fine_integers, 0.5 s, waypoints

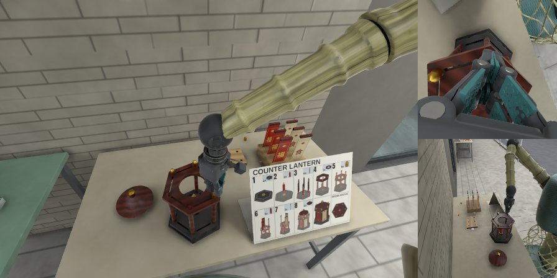R 478 -40 257, 0 0 -100, -79 62 0, 0. Base. Head -3 40. Camera 135 -5 758, 76 -4 -65, -5 -100 0
47830,-4037,25731,13737,-28217,-23,0,0,0,0,-525,7035

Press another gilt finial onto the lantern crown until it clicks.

47763,-4076,26084,13733,-28271,-93,3400,20,4,-8,-521,7035
